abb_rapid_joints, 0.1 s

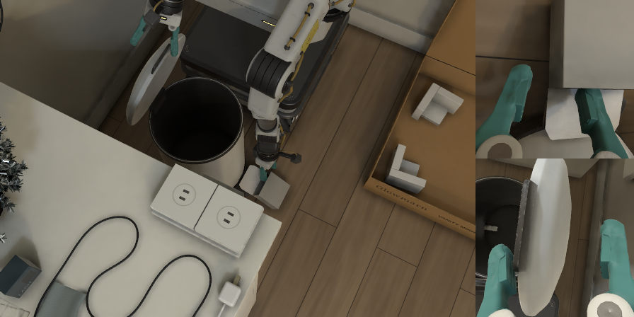R joints -20 -14 6 137 145 -33 26, 393 -85 608, 56 -10 -82, 33 -88 33, 72. L joints -5 97 -1 90 23 -21 -113, 361 189 65, 22 14 -97, 97 -10 20, 38. Torso joints 186. Camera 849 380 1546, -30 -18 -93, -46 89 -2
T_ROB_R: MoveAbsJ [-20.0,-14.3,6.0,136.8,145.2,-33.0,26.1], vmax, fine, tool0;
T_ROB_R: g_MoveTo 72.0;
T_ROB_L: MoveAbsJ [-4.5,97.3,-0.8,89.7,23.4,-20.5,-112.9], vmax, fine, tool0;
T_ROB_L: g_MoveTo 38.0;
Set_torso [185.7];

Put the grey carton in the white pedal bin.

T_ROB_L: MoveAbsJ [-5.5,99.1,-1.6,87.3,24.6,-19.8,-112.9], vmax, fine, tool0;
